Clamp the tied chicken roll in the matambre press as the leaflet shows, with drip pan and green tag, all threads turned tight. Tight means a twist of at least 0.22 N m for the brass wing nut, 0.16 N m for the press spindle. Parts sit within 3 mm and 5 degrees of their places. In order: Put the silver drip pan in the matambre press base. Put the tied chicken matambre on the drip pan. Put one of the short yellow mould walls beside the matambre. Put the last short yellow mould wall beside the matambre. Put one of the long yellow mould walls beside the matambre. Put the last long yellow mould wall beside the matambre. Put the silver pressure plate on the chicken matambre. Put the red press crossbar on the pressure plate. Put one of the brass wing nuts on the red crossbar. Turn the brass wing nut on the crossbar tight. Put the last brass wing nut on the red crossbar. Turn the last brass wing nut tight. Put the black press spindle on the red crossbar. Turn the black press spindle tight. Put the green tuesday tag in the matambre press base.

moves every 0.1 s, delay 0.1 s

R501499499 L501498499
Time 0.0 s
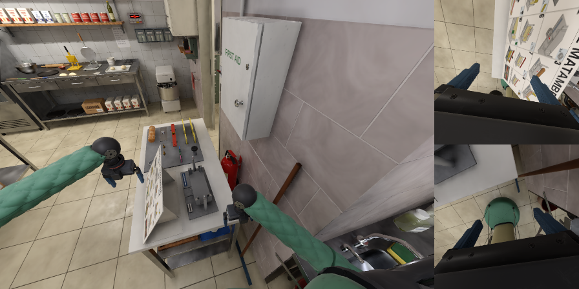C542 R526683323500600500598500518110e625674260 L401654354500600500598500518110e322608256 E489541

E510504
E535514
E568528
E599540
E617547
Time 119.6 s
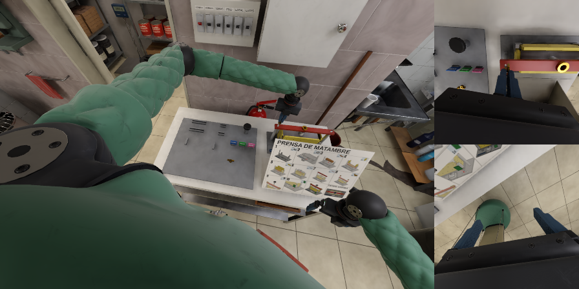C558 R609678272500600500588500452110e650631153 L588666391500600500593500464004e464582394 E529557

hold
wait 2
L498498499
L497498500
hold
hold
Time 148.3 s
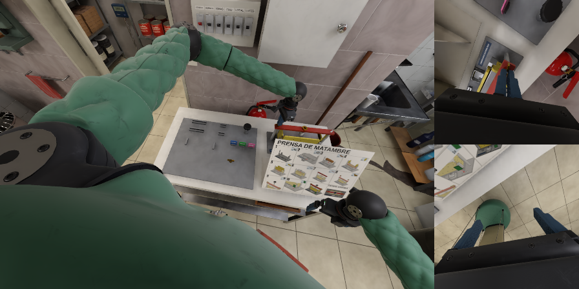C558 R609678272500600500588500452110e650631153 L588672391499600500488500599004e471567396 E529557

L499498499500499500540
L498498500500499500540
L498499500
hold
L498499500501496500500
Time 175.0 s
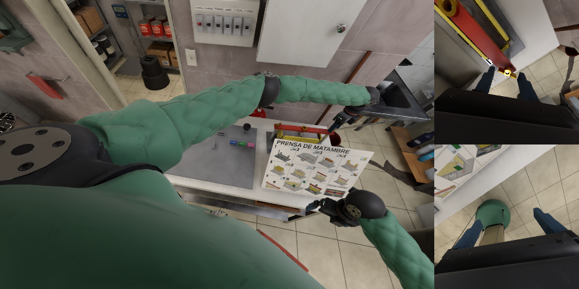C558 R608678272500600500588500452110e648632154 L658671380498600497582503557050e536588358 E529557

L498498498500443500500e509506490
L499498499501450500500
L499498500501471500500
L498498499500489500500
hold
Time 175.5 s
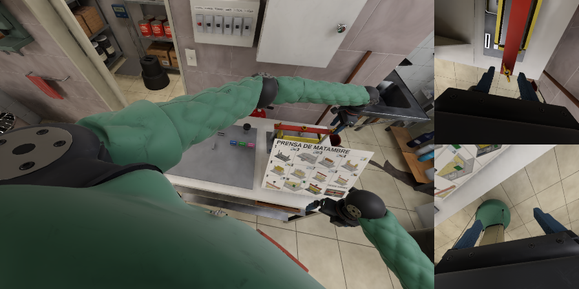C558 R608678272500600500588500452110e649632154 L659671380500600498518502598050e535589359 E529557

hold
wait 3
L497498499
hold
hold
hold
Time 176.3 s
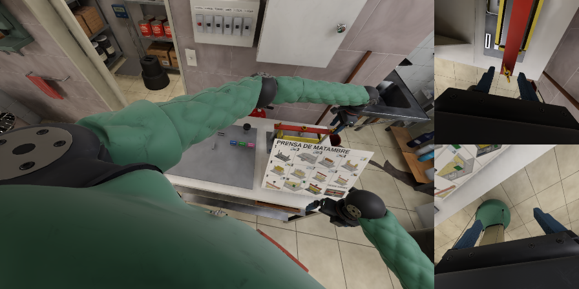C558 R608678272500600500588500452110e649632154 L658671380500600497518503598050e535589359 E529557

L498498499500500500460
L498498499500500500460
L498498499500500499460
L498498499500500499461
hold
hold
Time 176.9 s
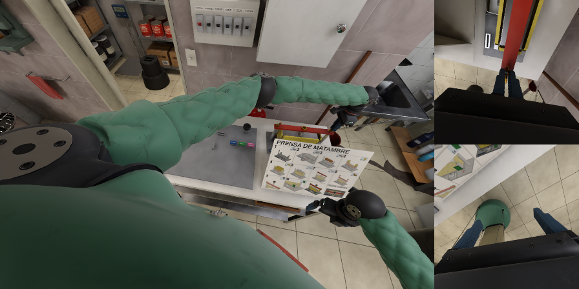C558 R608678272500600500588500452110e649632154 L658671380501600497517502598005e534590360 E529557

L498497498500507500500
L498497498500528500500e515497488
L498497498500547500500
L498497498500557500500
L498497498499557500500e517498485
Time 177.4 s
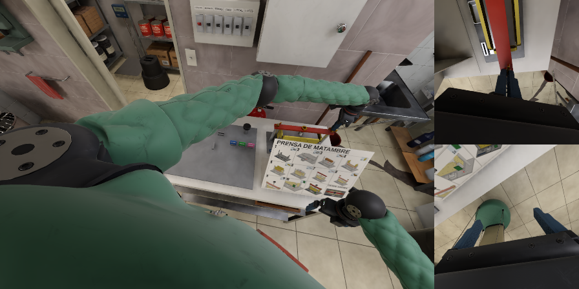C558 R608678272500600500588500452110e648631154 L658671380500600498558502581004e535588359 E529557

L497497498499559500500
L497497498500559500500
L497497498500558501500e515499485
L496497497499558501500
L496497497500559501500
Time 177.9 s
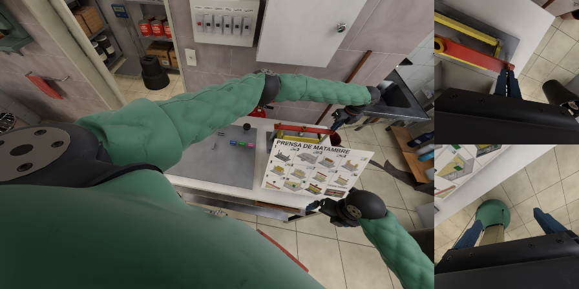C558 R608678272500600500588500452110e648631153 L658671380498600499600502491004e536586359 E529557

L496497498500559501500e514499487
L495497498499557501500e514498487
L495497498499559501500e513499488
L495497498500558501500e511501489
L495497499500557501500e511501489
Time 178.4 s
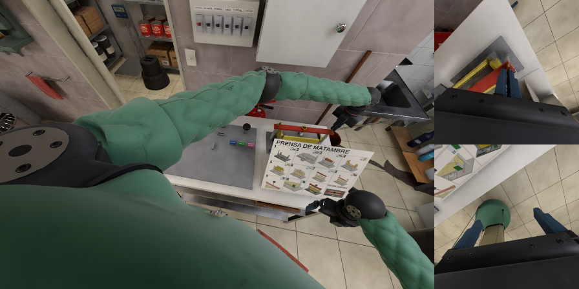C558 R608678272500600500588500452110e648631153 L658671380499600501543502410004e536585359 E529557

L495498499500559501500e512503488
L495498499500558501500e511502489
L495497500501558501500e511501490
L495497500501558501500e510502490
L495497501500558501500e510503489
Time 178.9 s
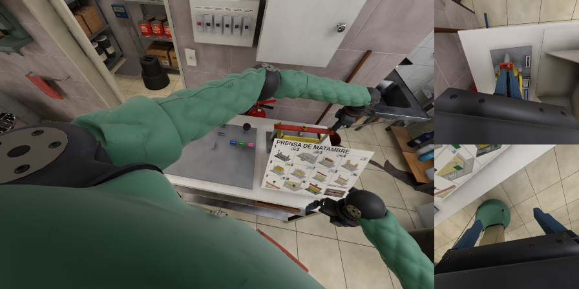C558 R608678272500600500588500452110e648632154 L658671380501600502444502417004e535583361 E529557

L496497501500558501500e511503488
L496497501501559500500e511504490
L496497501501557500500e511502490
L497497501501556500500e511502489
L497497501501556500500
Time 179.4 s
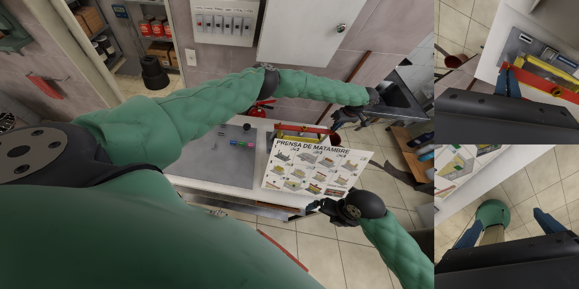C558 R608678273500600500588500452110e648632154 L658671380502600500400502505004e535583362 E529557

L497497501501556500500
L498497501500556500500e512502487
L498497501500556499500
L498498500500553499500
L498497500500536500500
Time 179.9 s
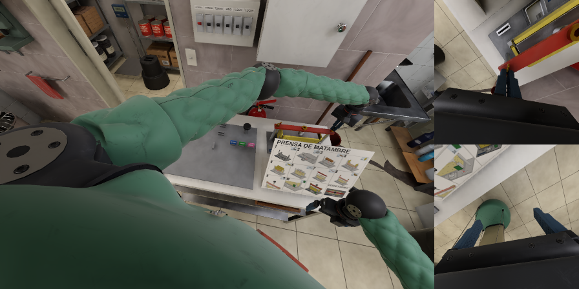C558 R608677272500600500588500452110e649631154 L658671380502600498449503586004e535582361 E529557

hold
L498497500500503499500
hold
hold
L499497499501500500540
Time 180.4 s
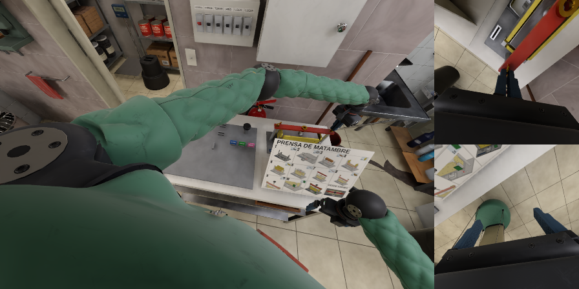C558 R608677272500600500588500452110e649631154 L658671380501600498470503595004e535583361 E529557

L499497499501500500540
L499497499500500499540
L498498500500499499527
hold
L498498499500500500500
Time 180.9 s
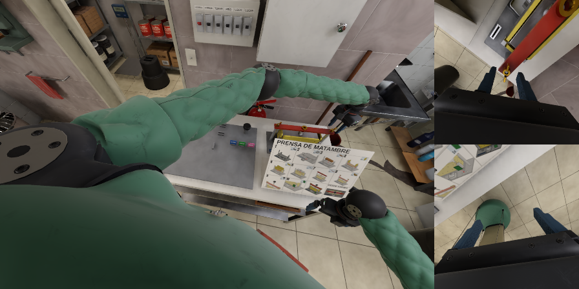C558 R608677272500600500588500452110e649631154 L658671380501600498469502595044e535583361 E529557

hold
hold
L498498499500498500500
L498498499500480500500e511502488
L498498499500460500500
L498498500500449500500e510504489
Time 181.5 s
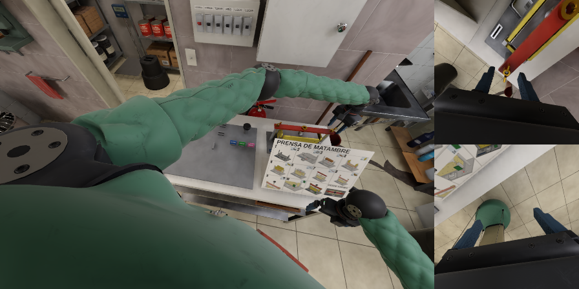C558 R608677272500600500588500452110e649631154 L658671380501600498459502591050e535583361 E529557

L498499500500445500500
L498498500501445500500e510503490
L498498499500446500500
L498497500500444500500
L498498499500443500500e512504487
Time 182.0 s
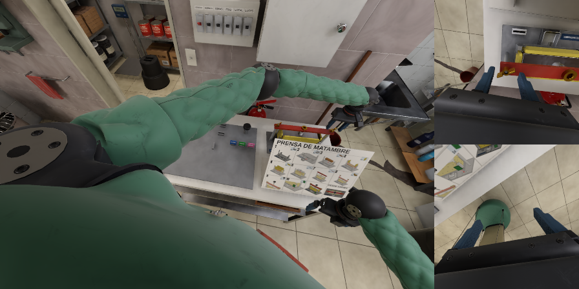C558 R608677272500600500588500452110e649631154 L658671380502600500402502520050e535583362 E529557

L498498499500444500500
L498498499500443500500
L497499499500442500500e513506487
L498498499501443501500
L498497500501442500500
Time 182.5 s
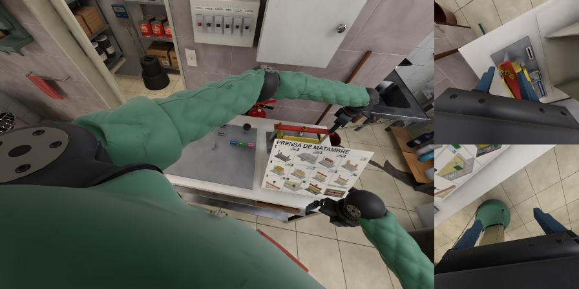C558 R608678272500600500588500452110e649632154 L658672380501600502432502426050e535584361 E529557

L498498499500443500500e513505485
L496498500500443500500
L498497499500442500500
L497499499500443500500e513504486
L498498499500443500500
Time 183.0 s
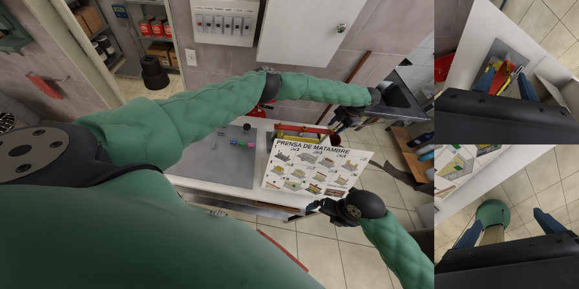C558 R608678272500600500588500452110e649632154 L658671380498600502529502404050e536585359 E529557

L498497500500442500500
L498498499500442500500
L498498499500442500500e512506486
L498498498501444500500
L498498499501443500500e511503488
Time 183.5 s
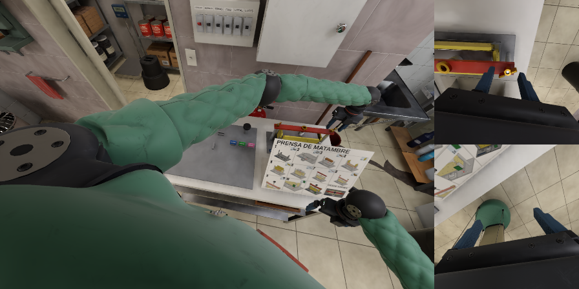C558 R608678272500600500588500452110e649632154 L658671380497600499597502476050e537586358 E529557

L498499498500442500500
L498498499500441500500
L498498499500443500500e509506489
L498497500500443500500
L499497500501443500500e508502490
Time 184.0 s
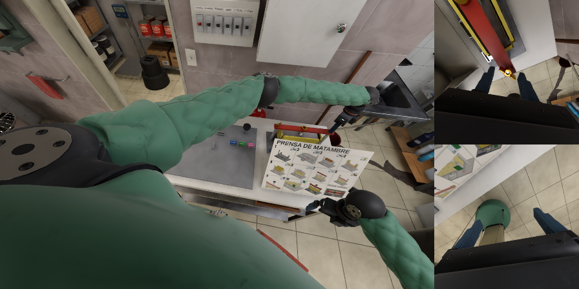C558 R608678272500600500588500452110e649632154 L658671380498600497570503571050e536588359 E529557

L498499499501456500500
L498498499500479500500
L498498499
hold
hold
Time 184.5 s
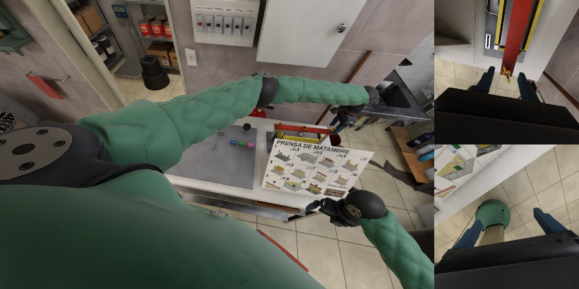C558 R608678272500600500588500452110e649632154 L658671380500600497517503598050e535589359 E529557

hold
L498498500501500499460
L498498500501500499460
L498498499500500500460
L498498498499500500460
L498498498500500500473
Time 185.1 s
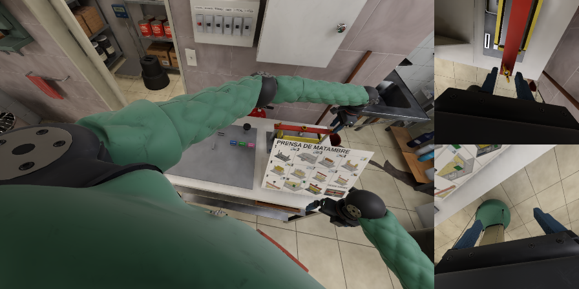C558 R608678272500600500588500452110e649632154 L658671380500600498518502598027e535589359 E529557

hold
hold
hold
L498497498500506500500
L498497498499525500500
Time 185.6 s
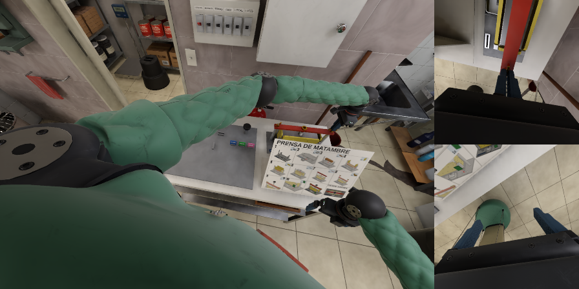C558 R608678272500600500588500452110e649631154 L658671380500600498518502598004e535589359 E529557

L498497498499545500500e515498486
L498497498499555500500
L497498498500558500500
L497497498499559500500e515498486
L497497498499559500500
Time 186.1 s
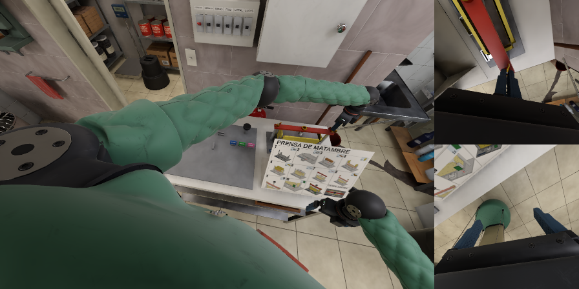C558 R608678272500600500588500452110e648631153 L658671380499600498579502561004e536588358 E529557

L497497498499558500500
L496497498499558500500e514498488
L496497498499559501500
L496497498500559501500
L496497498500558501500
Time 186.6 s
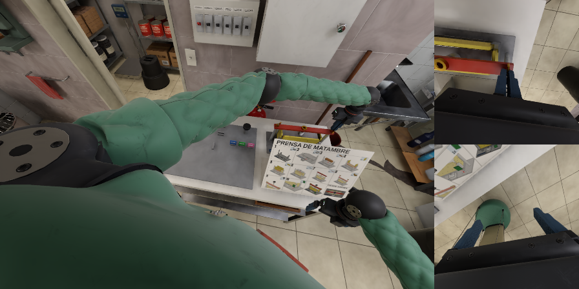C558 R608678272500600500588500452110e648631153 L658671380498600500593502463004e536585359 E529557

L495497498500559501500e512501488
L495498498500559501500e512499489
L495498499500558501500e512499489
L495498499500558501500e511501489
L495498499500559501500e510502489
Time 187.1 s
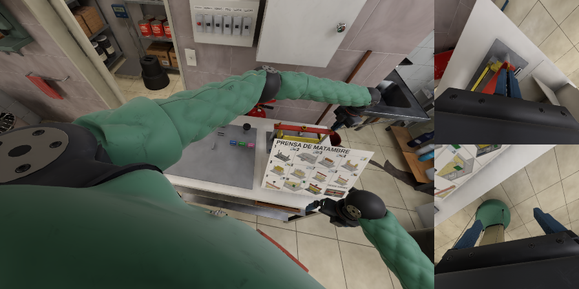C558 R608678272500600500588500452110e648631154 L658671380499600502516502401004e536584360 E529557

L495498500500558501500e510503489
L495497500500558501500e509502490
L496497500501558501500e510504489
L496497501501558500500e511504490
L496497501500559500500e510501490
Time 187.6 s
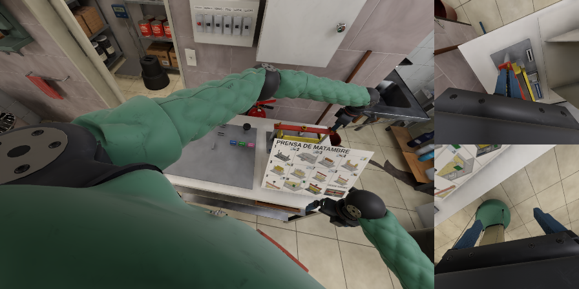C558 R608678272500600500588500452110e648632154 L658671380501600502423502436004e535583361 E529557

L496498501500558500500
L497498501501556500500
L497498501501555500500
L497498501501555500500e512502488
L497498500501556500500
